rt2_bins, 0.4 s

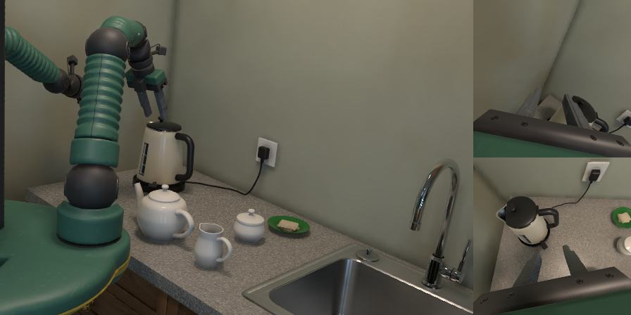R 639 -203 1207, 38 -23 -90, -40 -92 7, 47. L 748 -21 1215, 91 -30 -29, -26 -95 16, 47. Base. Camera -1015 -532 1589, 96 4 -28, 8 -99 12

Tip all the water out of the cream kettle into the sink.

0 166 96 91 124 114 115 146 127 121 124 143 106 88 146 128 128 128
